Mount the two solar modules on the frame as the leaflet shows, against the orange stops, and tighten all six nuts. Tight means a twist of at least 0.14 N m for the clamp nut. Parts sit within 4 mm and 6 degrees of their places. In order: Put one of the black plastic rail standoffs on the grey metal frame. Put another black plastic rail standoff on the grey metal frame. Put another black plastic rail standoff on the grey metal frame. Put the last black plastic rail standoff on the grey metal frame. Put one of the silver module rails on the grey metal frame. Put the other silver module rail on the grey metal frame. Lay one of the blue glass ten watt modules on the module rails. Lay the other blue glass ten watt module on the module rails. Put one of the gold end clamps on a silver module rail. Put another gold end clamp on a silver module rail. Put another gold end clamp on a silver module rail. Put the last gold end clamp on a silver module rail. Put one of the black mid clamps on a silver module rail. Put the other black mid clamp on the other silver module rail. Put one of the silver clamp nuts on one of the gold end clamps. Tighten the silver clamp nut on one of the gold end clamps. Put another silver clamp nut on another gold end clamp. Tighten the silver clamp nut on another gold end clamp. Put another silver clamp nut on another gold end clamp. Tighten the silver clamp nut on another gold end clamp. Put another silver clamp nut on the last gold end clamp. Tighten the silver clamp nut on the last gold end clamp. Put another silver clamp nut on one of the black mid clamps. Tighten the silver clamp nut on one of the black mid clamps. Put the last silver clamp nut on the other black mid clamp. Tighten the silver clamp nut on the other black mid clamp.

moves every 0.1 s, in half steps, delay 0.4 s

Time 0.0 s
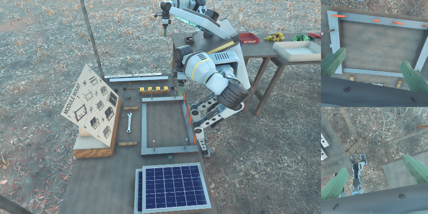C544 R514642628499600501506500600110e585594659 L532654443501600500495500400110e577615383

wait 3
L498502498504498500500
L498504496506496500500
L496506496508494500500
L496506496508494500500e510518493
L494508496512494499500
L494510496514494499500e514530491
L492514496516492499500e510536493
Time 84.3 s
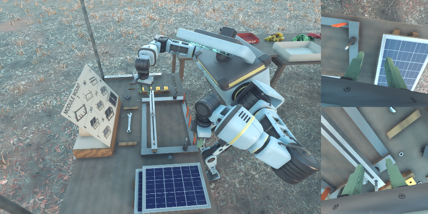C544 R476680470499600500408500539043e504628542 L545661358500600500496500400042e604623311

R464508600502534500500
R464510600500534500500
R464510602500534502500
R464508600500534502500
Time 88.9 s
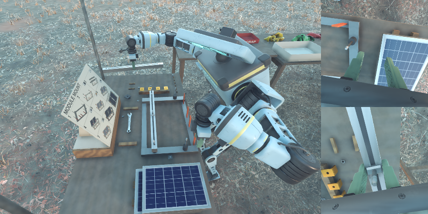C544 R450680554499600500480500598029e524631575 L545661358500600500496500400042e604624311

R563492408500470498500e498494494
R563494408500470500500e489492489
R563498408498468500500e487494487
R561496408498468498500
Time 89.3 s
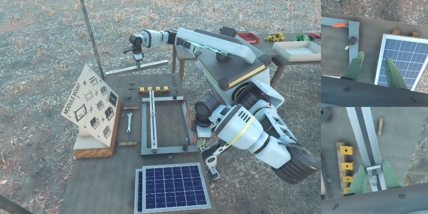C544 R462673536499600500460499592029e527628577 L545661358500600500496500400042e604623311

R561498408500470498500
R561498408500470500500
R563498408498470500500
R563496408498470498500e465486452
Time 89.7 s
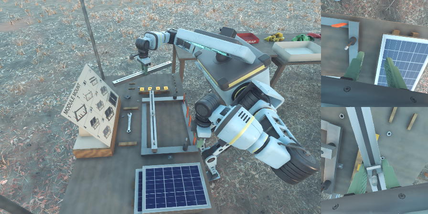C544 R475672517498600500441499580029e525627575 L545661358500600500496500400042e604624311

R561498410500470498500e463484446
R561496412500468500500e462484438
R561496410500468500500e462484430
R561496410500470500500e461488422
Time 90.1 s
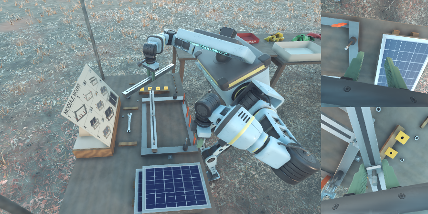C544 R488672497498600500424499565029e518626568 L545661358500600500496500400042e604624311

R563498410500470498500e465488416
R561498410498470500500e471484412
R561498412498470500500
R561494410498470500500
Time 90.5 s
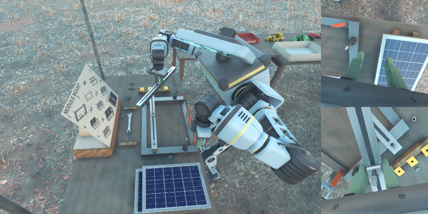C544 R501672478499600500411499546029e510623554 L545661358500600500496500400042e604624311

R561498410500470498500
R561496410500470500500
R557496415500472500500e500490400
R554498423498474500500e507490409
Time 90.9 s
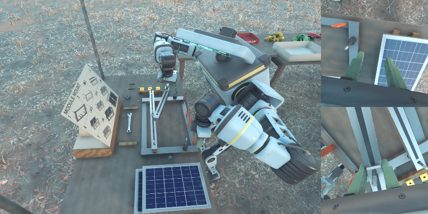C544 R514672459499600499403499525029e504620535 L545661358500600500496500400042e604624311

R537508448498482500500e506500438
R517516475e502508470
R504514494500498500500e499510490
Re500502498
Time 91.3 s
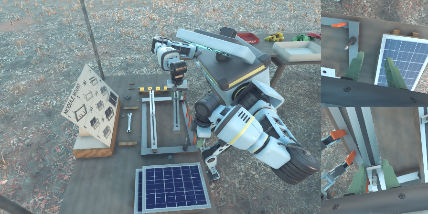C544 R527672440499600500400499503029e502619512 L545661358500600500496500400042e604624311

hold
hold
R500500502
R500504502
